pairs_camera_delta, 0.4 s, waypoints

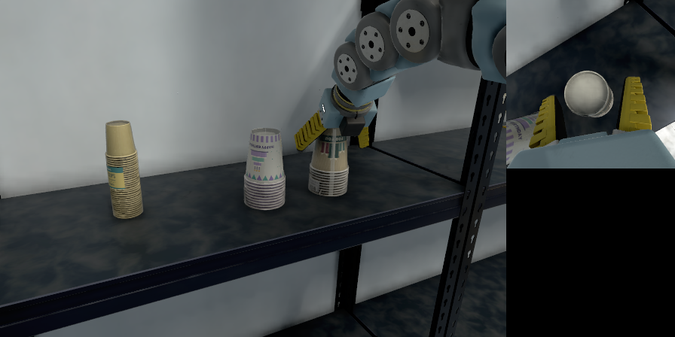R 147 -47 764, -9 49 87, 99 -5 13, 92. Camera 316, 0 -94 -35

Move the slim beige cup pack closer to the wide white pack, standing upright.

position x=-27 y=-63 z=-46 rotation rx=+0.3 ry=-4.2 rz=-1.6 grip=+1
